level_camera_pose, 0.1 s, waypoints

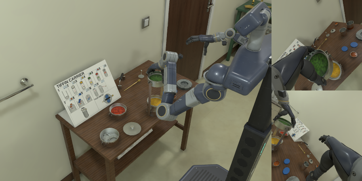R 405 896 1594, -50 86 6, -86 -50 12, 96, tips 15 -28 114, 22 121 114, 4 121 116, -13 122 112, -28 115 94. L 140 969 1371, -1 100 0, 53 0 -85, 96, tips 15 13 122, 22 -112 120, 5 -111 124, -12 -108 121, -28 -104 103. Base. Camera 1255, 0 62 79, 100 0 0
R601724649450586506414450512096t500500500i500500500m500500500r500500500l500500500 L535742593499600500553500415096t500500500i500500500m500500500r500500500l500500500 B500500500

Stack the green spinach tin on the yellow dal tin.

R601724648451587506414451512096l499503497 L535760593501600500555500416095t494483502i497512504m501516502r502511502
